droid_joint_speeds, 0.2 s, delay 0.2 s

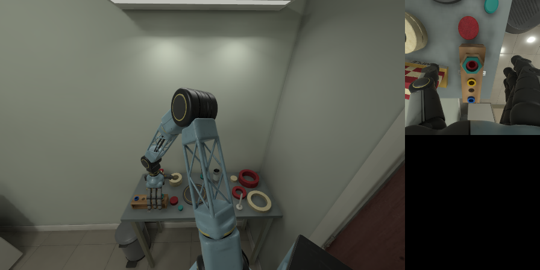R joints 32 31 29 118 -25 37 -121, 621 -81 970, 0 0 -100, -70 71 0, 150, tips 0 -89 177, 30 92 177, 0 84 179, -30 92 177. Torso joints 543. Camera 4 139 1722, 62 -62 -48, -71 -71 0

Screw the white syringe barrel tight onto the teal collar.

[0.05, -0.06, 0.04, 0.01, 0.04, 0.05, -0.05, 0.02, 0.000, 0.026, 0.002, 0.000, -0.030, 0.001, 0.000, -0.038, 0.002, 0.000, -0.030, 0.001, 0.001]
